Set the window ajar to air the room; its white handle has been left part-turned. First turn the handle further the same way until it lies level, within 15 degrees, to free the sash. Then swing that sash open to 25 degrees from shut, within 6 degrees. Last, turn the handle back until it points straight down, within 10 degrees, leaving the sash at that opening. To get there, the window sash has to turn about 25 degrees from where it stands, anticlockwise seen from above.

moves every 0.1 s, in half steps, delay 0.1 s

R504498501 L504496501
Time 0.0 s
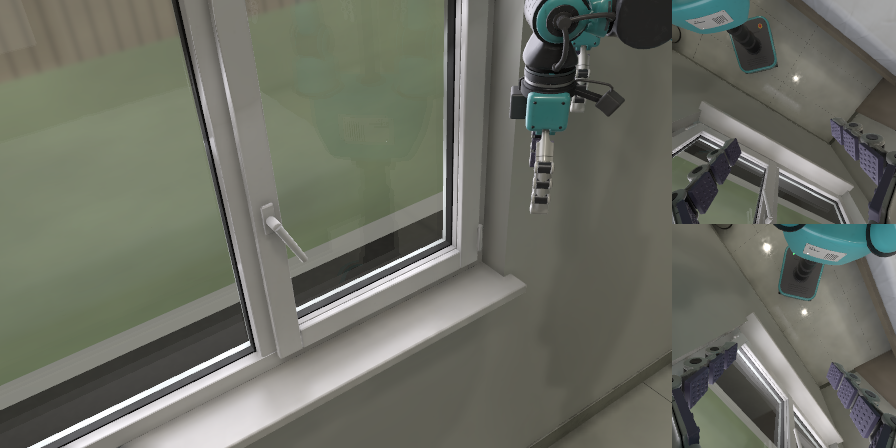C535 R601637538500600500478500403116e705597532 L562631452500600500477500403116e663599447

R504502501 L504502501
R504512501e496514501 L504512501e496516501
R504528499e496532501 L504528501e496532501
R502546499e496548501 L502546499e496548501
R502562499e498556501 L502562499e500556500
R502566501e500558500 L502568499e500558500
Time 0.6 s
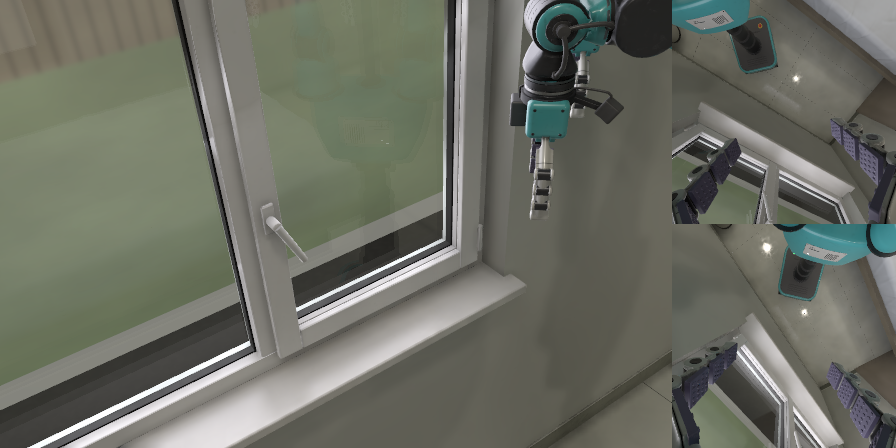C535 R602641538500600500478500403116e705601532 L562634452500600500477500403116e663602447

R502564501e500558500 L502564499e500558500
R504558501e498558501 L504558501e498558501
R504556501e498558501 L504554501e496558501
R504554499e496558501 L504552501e496560501
R502554499e496558501 L504552501e496560501
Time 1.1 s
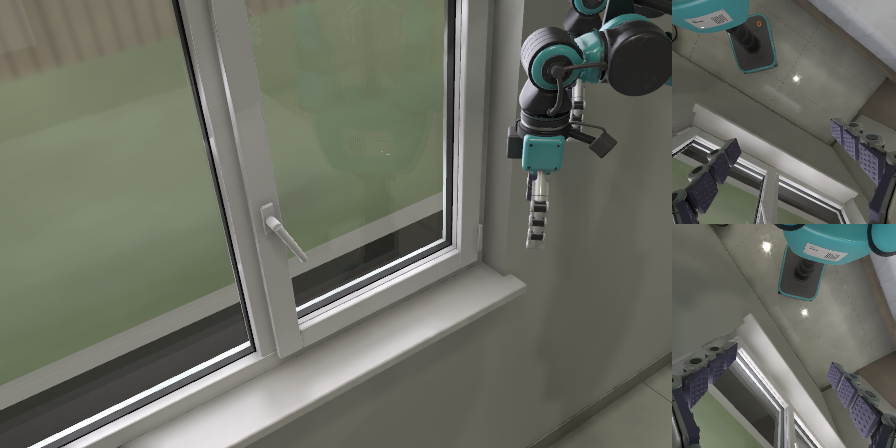C535 R601653538500600500478500403116e706612532 L562647452500600500477500403116e664613447

R502554499e496558501 L502554501e496560501
R502556501e496558501 L502556499e496560501
R504550501e496558501 L502550499e494560500
R504538501e494554500 L504538499e490556501
hold
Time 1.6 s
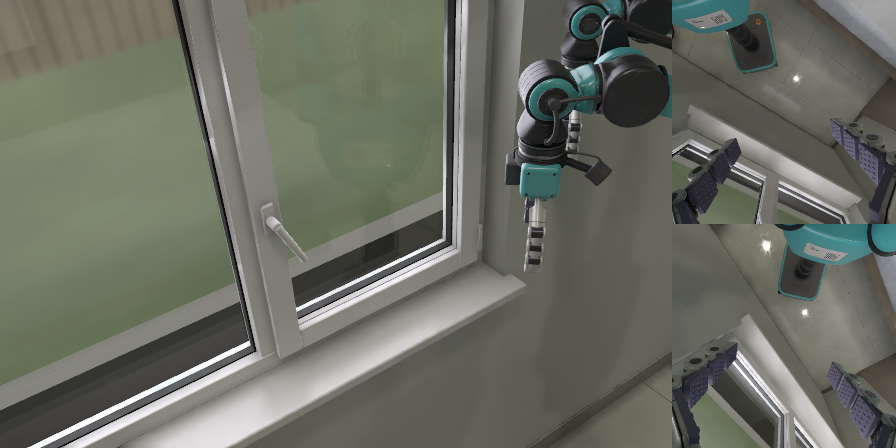C535 R601664538500600500478500403116e705623532 L562658452500600500477500403116e663624447

hold
hold
hold
L493504506503500503500
L478514512508502508494
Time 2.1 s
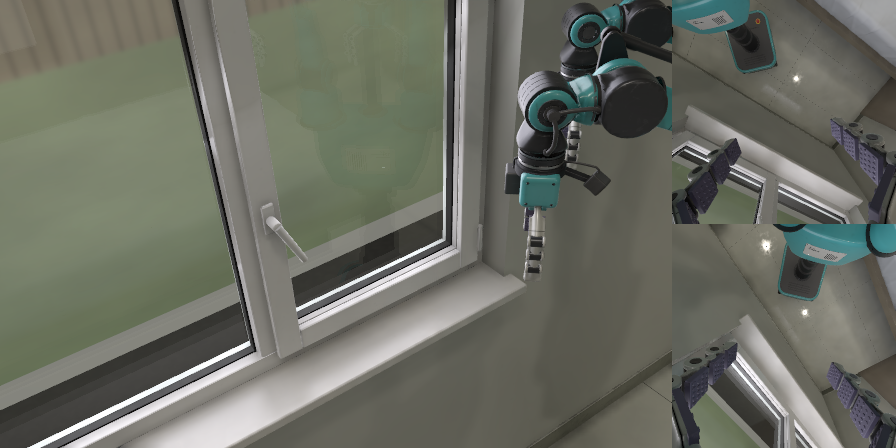C535 R601667538500600500478500403116e705627532 L562661452500600500477500403116e663629447

L453530524519504517500
L428546533528506525490
L411554539533508530500
L404558543536508533495
L401560546537510535500
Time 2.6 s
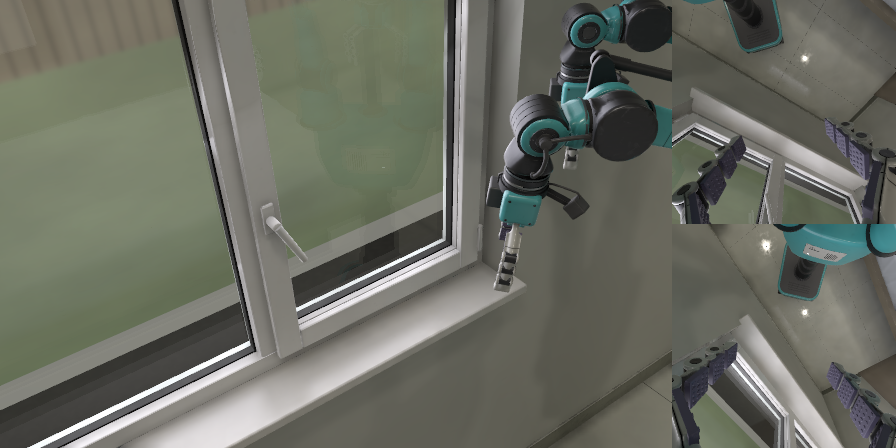C535 R601667538500600500478500403116e705627532 L551668457488598514474511404104e662629446

L399560549539508537496
L399560549539508537500
L399558549539508537496
L400558551539508537500
L400556553539508537496
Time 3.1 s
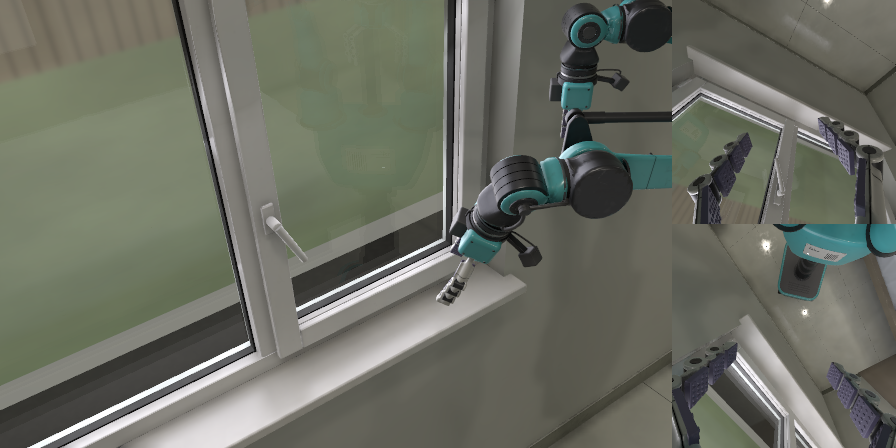C535 R602667538500600500478500403116e705627532 L531680466469587539464527411093e659629445

L400556553539508537500
L400554553539508537495
L401554555537508537500
L402552557537508535496
L402552558537508535500
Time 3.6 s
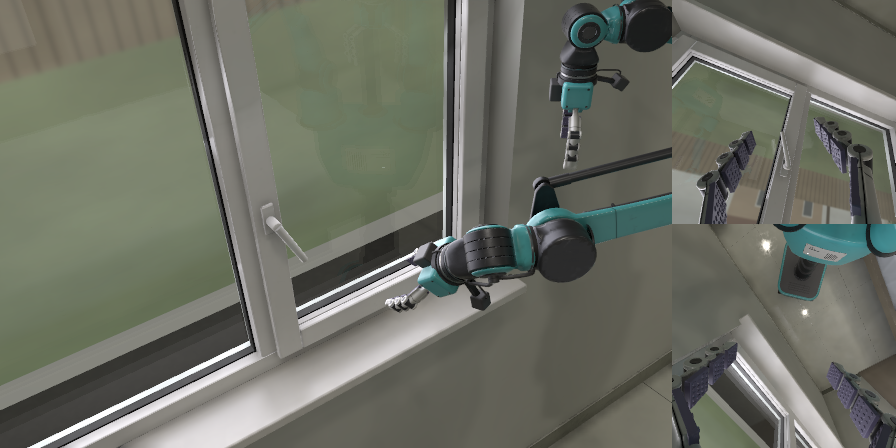C535 R601667538500600500478500403116e705627532 L512691476454565560451539422080e649632444

L403550562539510535496
L404548564539510537500
L404546566539510537495
L405542570539508535500
L406538574539508535496
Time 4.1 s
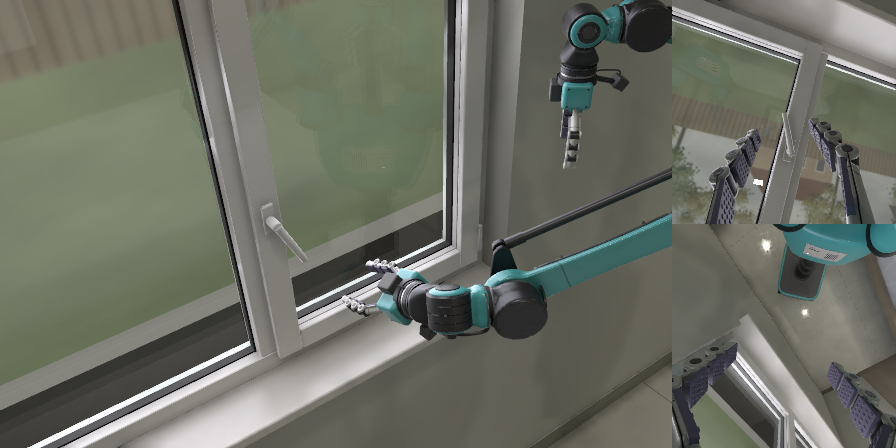C535 R601667538500600500478500403116e705627532 L495700487447540575439544434069e629642443

L410532581539508535500
L415528584537508535500
L434518575531506529500
L454510559525504522500
L477502537
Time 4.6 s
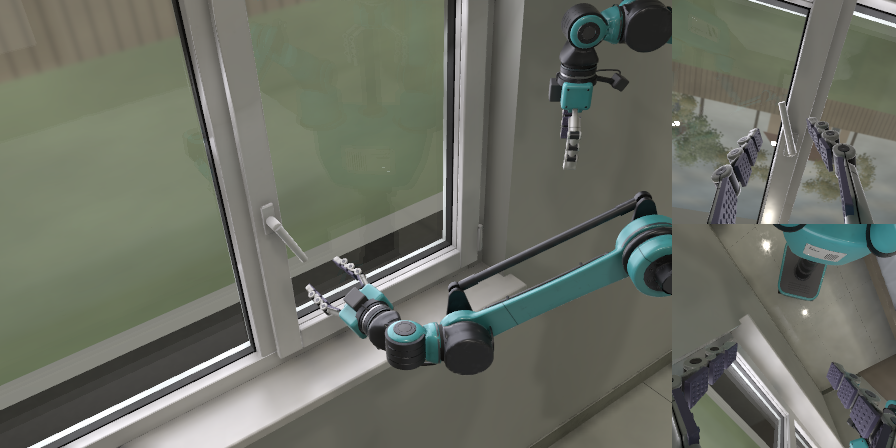C535 R601667538500600500478500403116e705627532 L477707502447506584425543450065e609661446

hold
hold
hold
hold
hold
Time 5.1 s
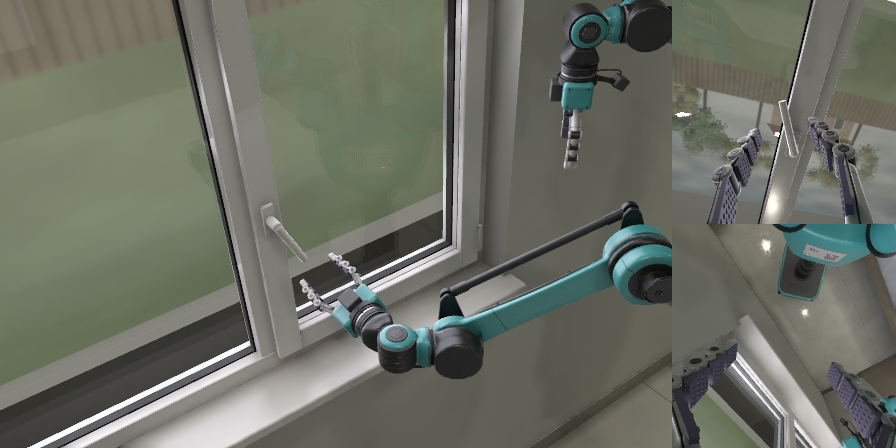C535 R602667538500600500478500403116e705627532 L475707506447500585423542452065e605667448

hold
hold
L505492503
hold
hold
L504494501
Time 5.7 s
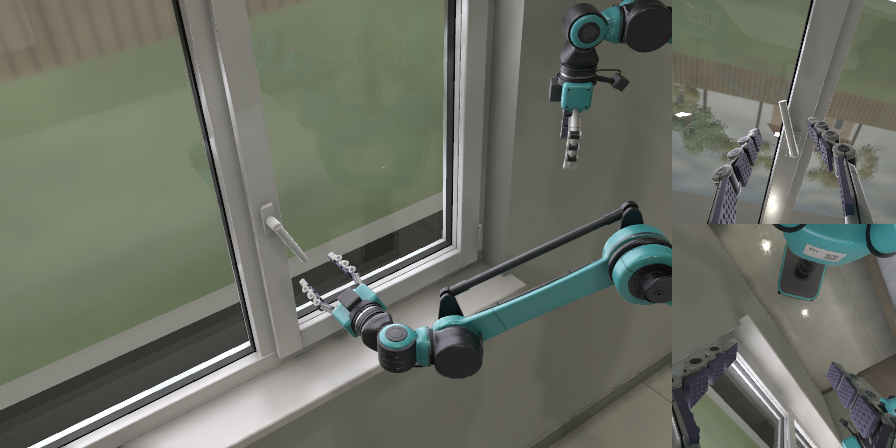C535 R601667538500600500478500403116e705627532 L475707506447500585423542452065e605666448

hold
hold
L497498511500500500494
L487498527500500500486
L474500547
L464500564500500500487
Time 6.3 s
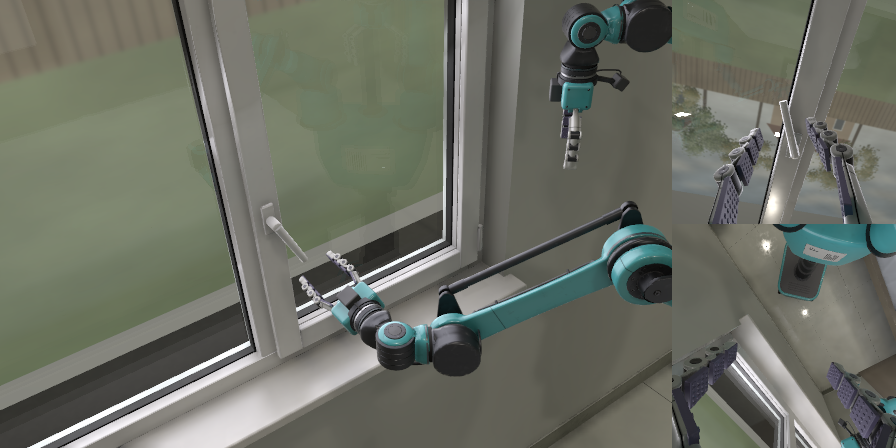C535 R602667538500600500478500403116e705627532 L474707508447500585423542452054e605667449

L456500573
L455498577
L458498574500500500500
L464496566
L473496551
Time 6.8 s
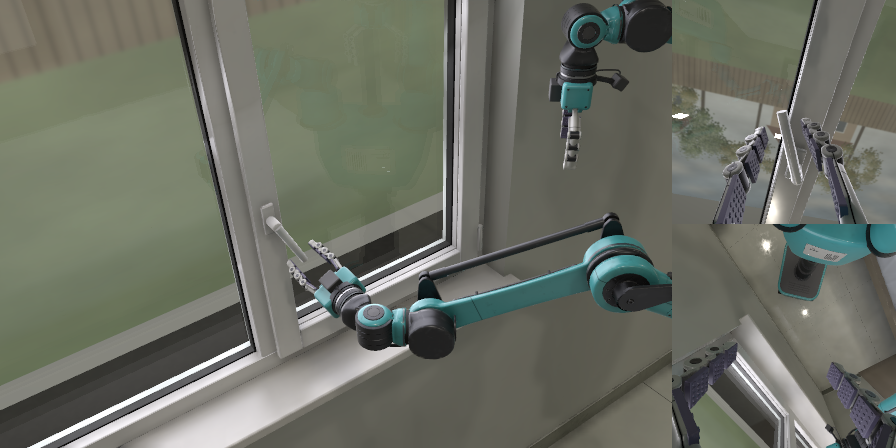C535 R601667538500600500478500403116e705627532 L465708521448500585423543453049e600676454

L481496536
L489496522
hold
hold
L502496501500500500460
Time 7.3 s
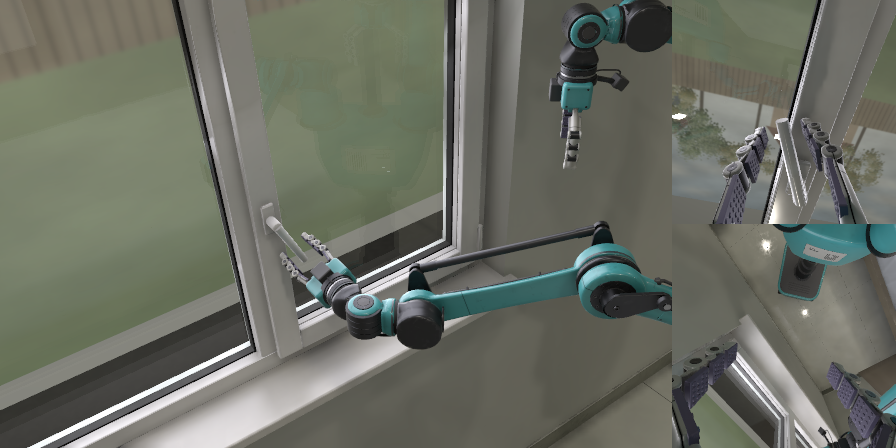C535 R601667539500600500478500403116e705627532 L461708527447500585423543452049e598682458

L504496499500500500460
L504496499500500500460
L504496499500500500466
L507494504
hold
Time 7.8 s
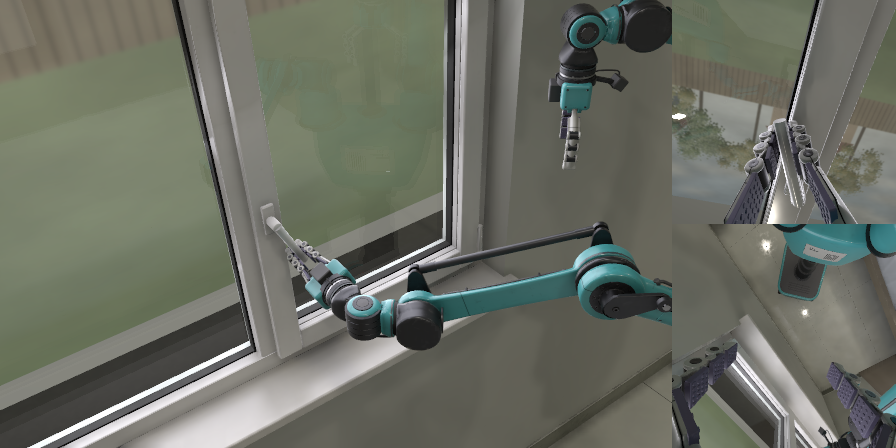C535 R601667538500600500478500403116e705627532 L461708527447500585423543452014e598682458

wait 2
L515490508504500493500
L523484514510500485500
L537476523517500472500
L551466534525502462500
L558458538531504454500
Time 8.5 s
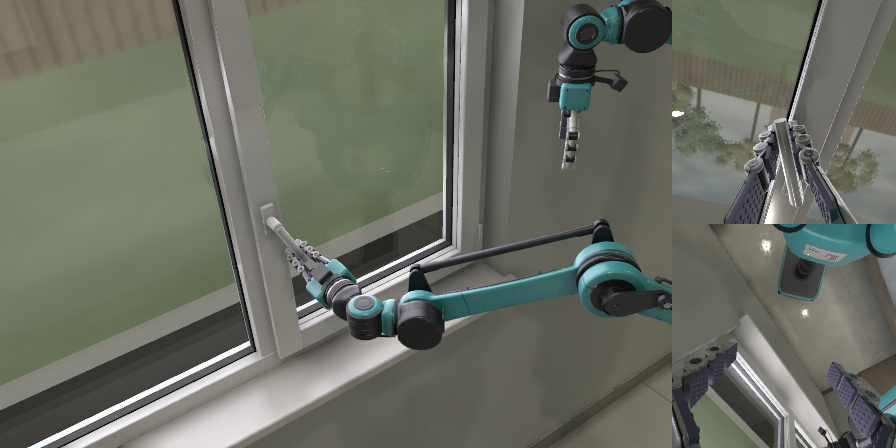C535 R600667538501600500478500402116e706627532 L461708527446500584425547452015e599680458

L561452539532504452500
L553448535532504450500
R511496503 L548448530532504450500
L543446527532504452500
L538444525532502452500
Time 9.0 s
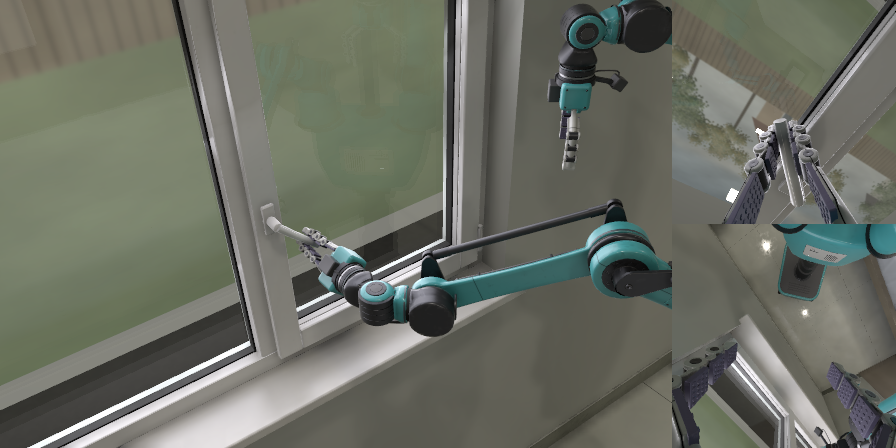C535 R601667538500600500478500403116e706627532 L467702530446500584444574464015e604671459

L536440523532502452500
L531438521532502452500
L528436519532502452500
R509496502 L523436516533502453500
L518438514529502457500
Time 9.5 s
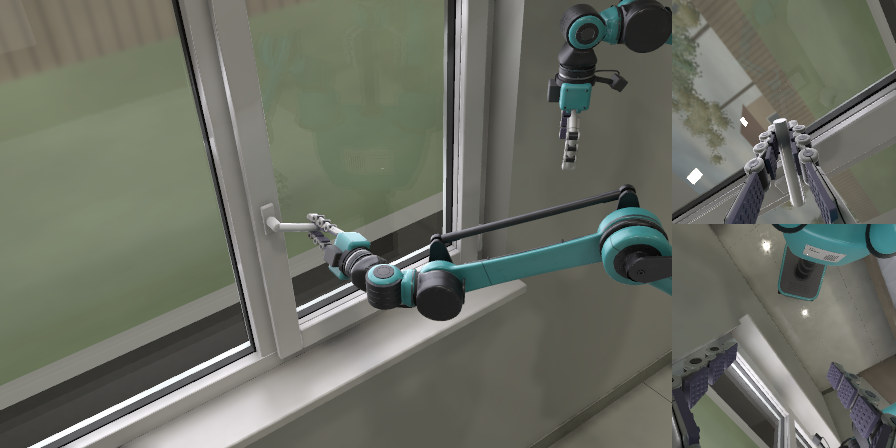C535 R601667538500600500478500403116e706627532 L471695533447501585470593480015e608665460

L515442510527502461500
R509496502 L512440507522502469500
L510448506517500479500
L509456504511500487500
hold
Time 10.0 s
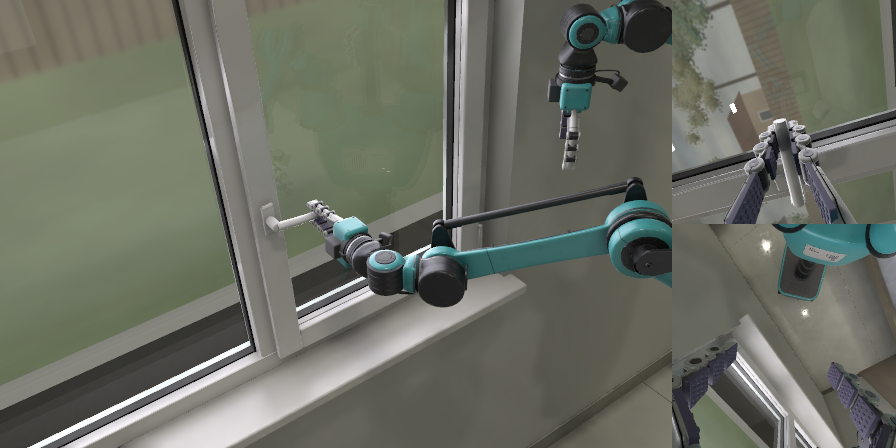C535 R601667538500600500478500403116e706627532 L473689534447501585492600494014e610662460

hold
hold
hold
L512478497502498501500
L519482486502496499500
L533482468502490499500
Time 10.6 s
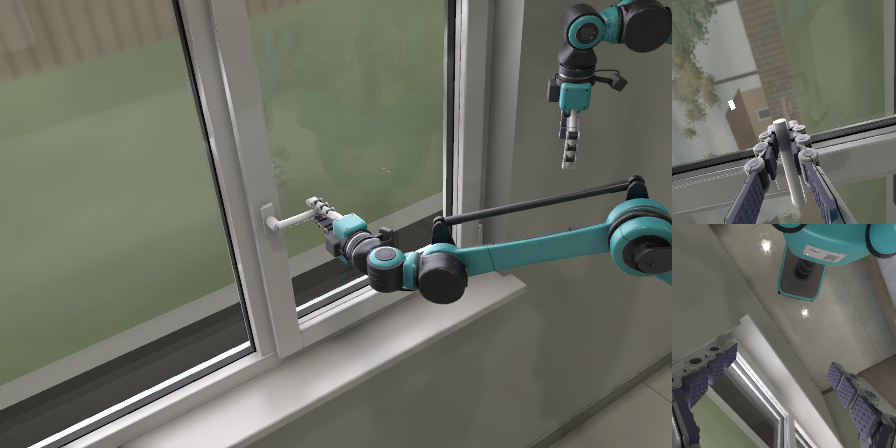C535 R601667538500600500478500403116e706627532 L473687534447501585497600498014e610662459

L550484449502484499500
L567484429502480499500
L579484420502476499500
R508496498 L587486416502476499500
L590486419500476500500
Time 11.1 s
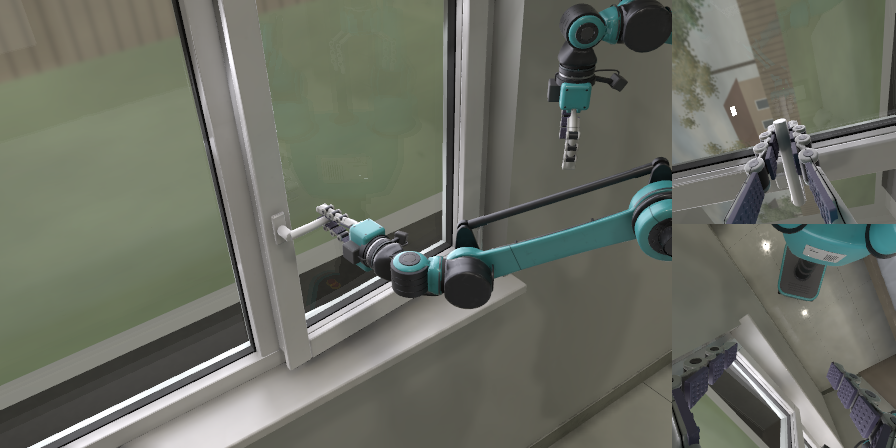C535 R601667539501600500478500403116e706627532 L480687525439500579498600498014e619651457

L593486422500476500500
L596486426500474500500
L598486427501474502500
L601486430501474502500
L597486438501476502500
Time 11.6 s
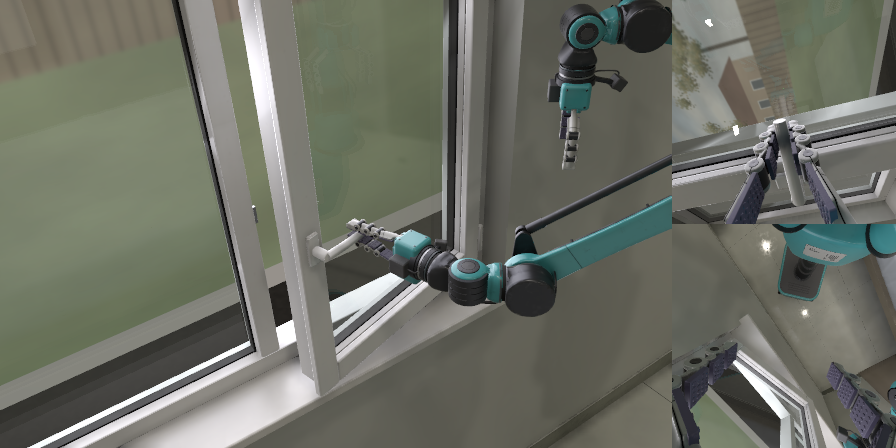C535 R601667538501600500478500403116e706627532 L496687510425501567499600498014e636638453

L589486448501480502500
L572488461500486500500
L553488475501490502500
L532496487493496506500
L517508493486500510500
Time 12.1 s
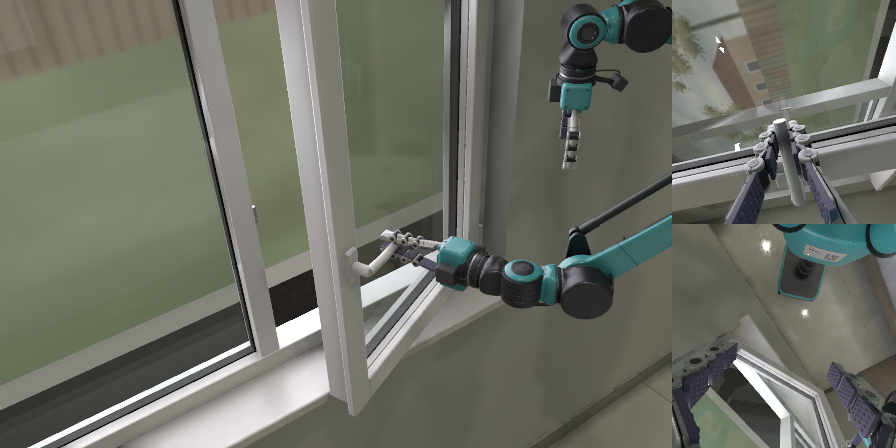C535 R601667538500600500478500403116e705627532 L511687499417500555499600498014e651632450

L505524495474502518500
L497542490461502525500
L492556486450500530500
R496498501 L484558481447500533500
L481556476447500532500
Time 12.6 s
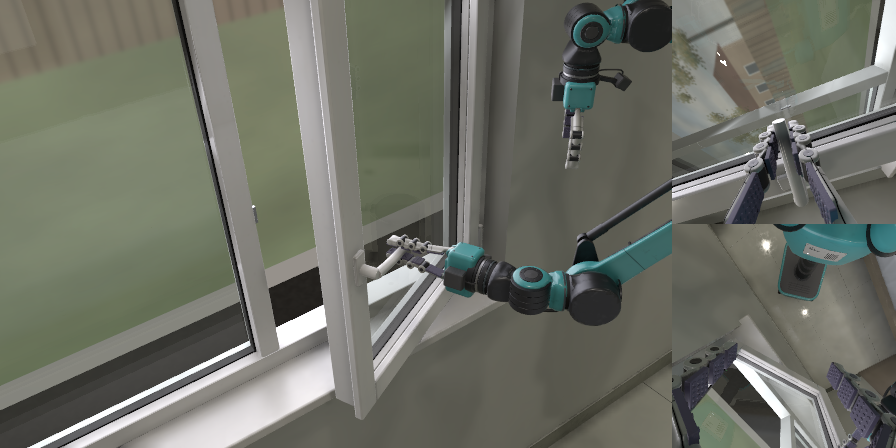C535 R602667539500600500478500403116e705627532 L513690498416499555489598485015e648633451

L479552470447498532500
L480548464448498531500
L478546458449498533500
L474544453449498533500
L471542450447496533500
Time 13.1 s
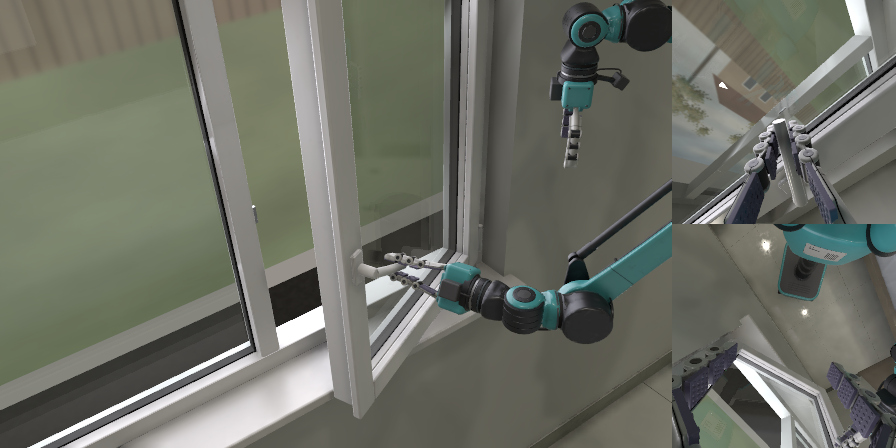C535 R602667540500600500478500403116e705627532 L510698496417499556470585457015e640636450

L470538444448496531500
L467534441448496531500
L466530437448496531500
L465526433449496533500
L464520431449494533500
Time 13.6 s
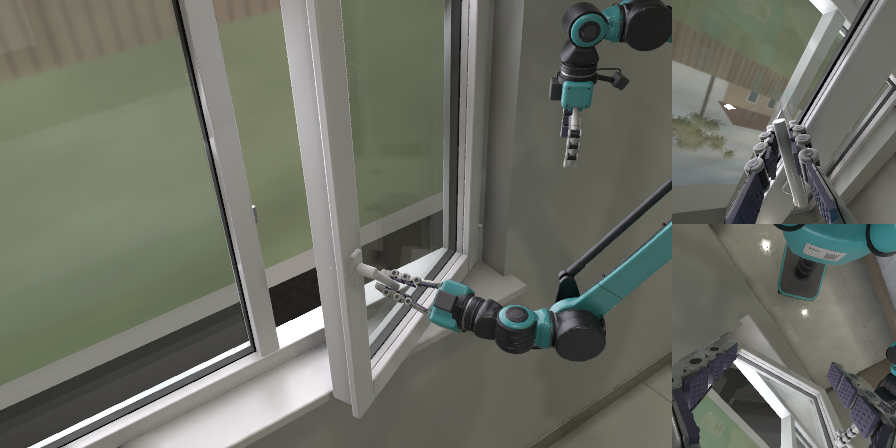C535 R602667540500600500478500403116e705627532 L507705491418500557454560434015e633640449

L463516427449494533500
L463510427449494533500
R502496491 L463504425451494532500
L466500429456494529500
L470496436463494525500
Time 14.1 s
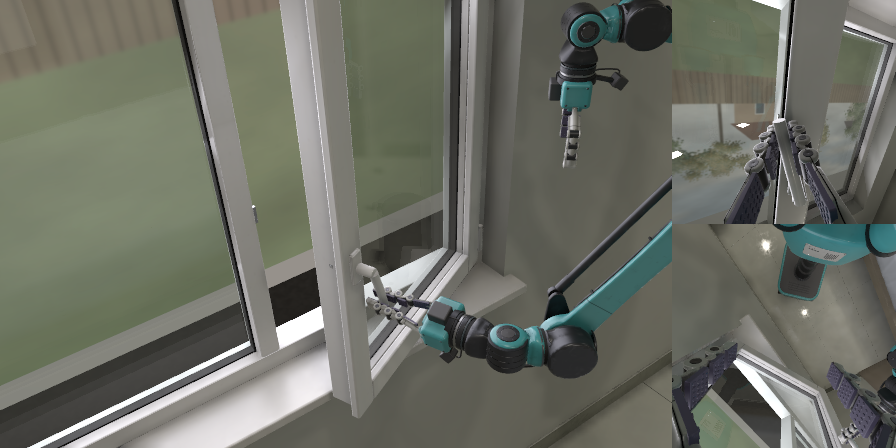C535 R602667540500600500478500402116e705627532 L502709485418500557445526421015e628643446

L476492442474494518500
L480490452483494513500
L486490456
hold
hold
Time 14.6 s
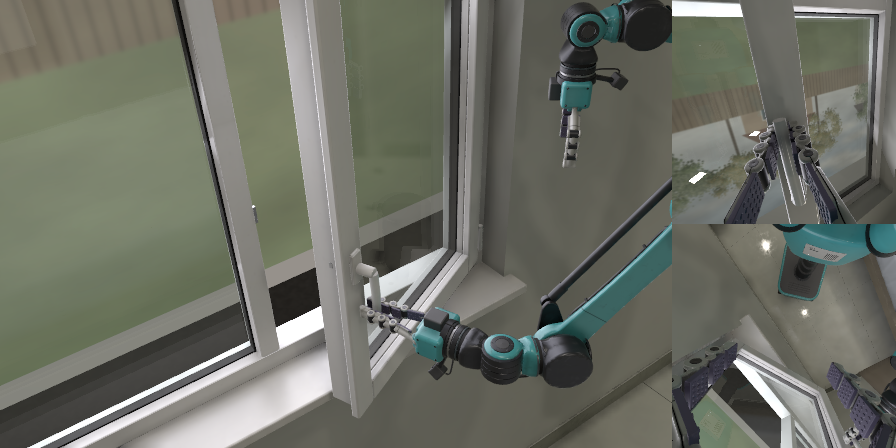C535 R602667540500600500478500403116e705627532 L499710480418500557443504418015e626644444

hold
hold
L498498484502496499534
L504496499
L505496503502498499500
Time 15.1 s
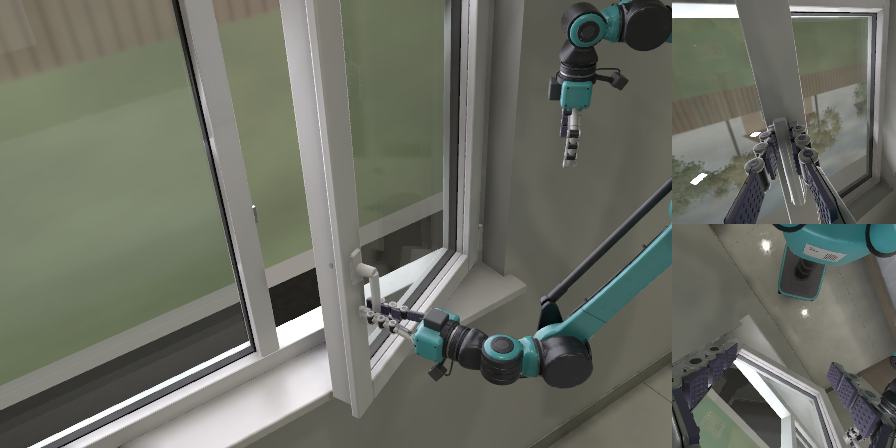C535 R602667540500600500478500403116e705627532 L499710479417500556444503417017e626644444

L509498510500500500526
R503498503 L518498505
R505498509 L531498498498500501506
L559496473
L584496450500500500505
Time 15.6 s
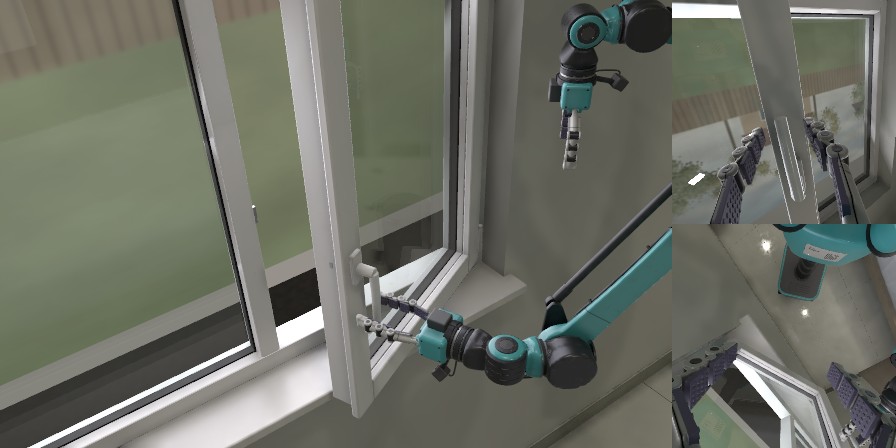C535 R601667539500600500478500403116e705627532 L501710479417500555445503417056e627644445

L603496432
L608496426
L593496439
L569498456
L541498476
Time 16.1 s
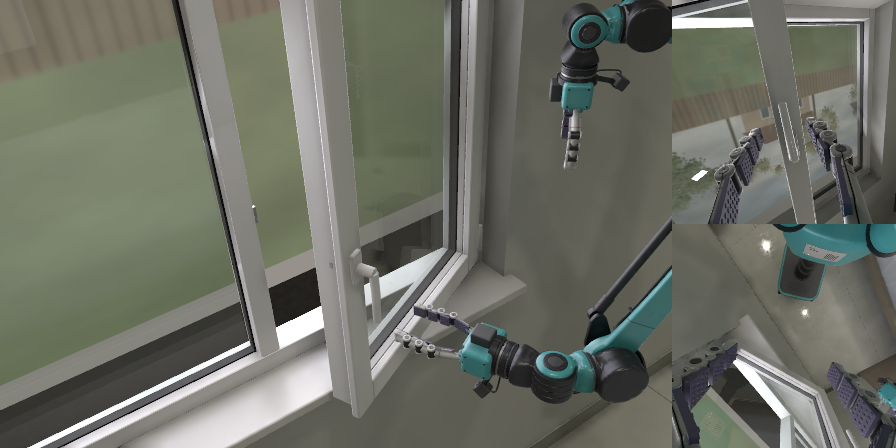C535 R602667538500600500478500403116e705627532 L518710467417500555445503417062e636638441

L522498488500500500503
hold
hold
hold
hold
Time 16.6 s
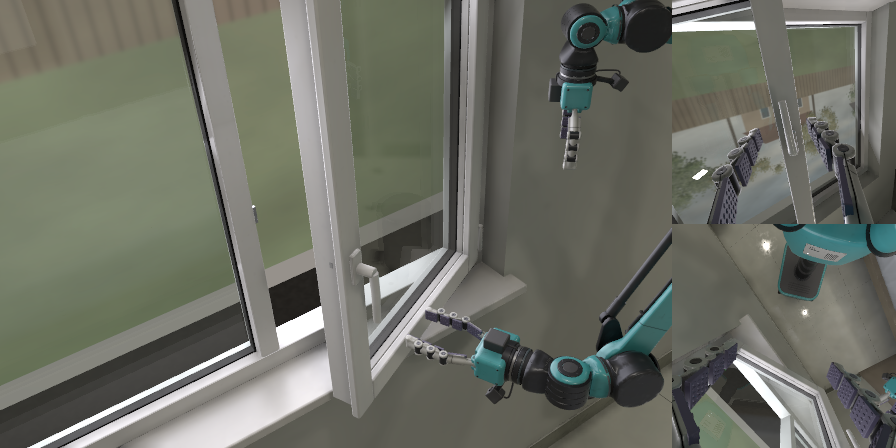C535 R601667538500600500478500403116e705627532 L522710465417500555445504417065e638637439

hold
hold
hold
hold
hold
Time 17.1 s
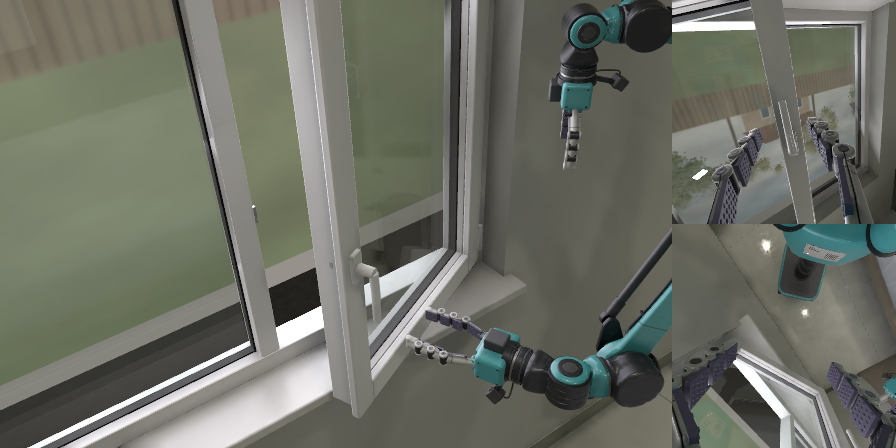C535 R601667538500600500478500403116e705627532 L522710465417500555445504417065e638637439

hold
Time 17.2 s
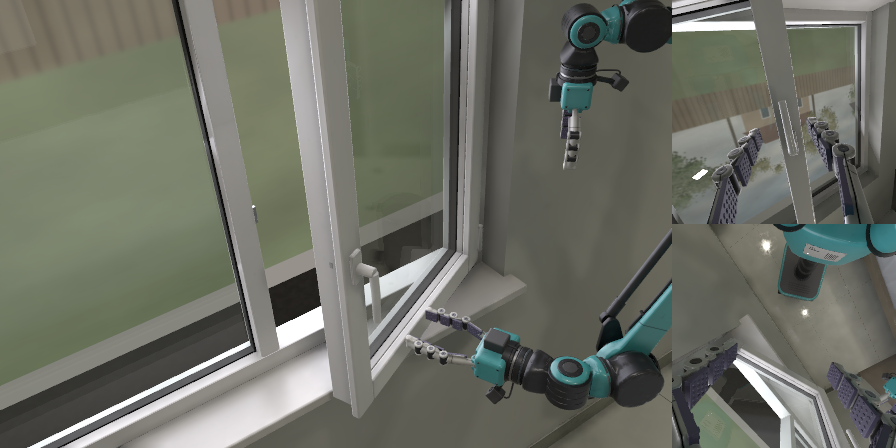C535 R601667538500600500478500403116e705627532 L522710465417500555445504417065e638637439

hold
hold
hold
L502496501
done
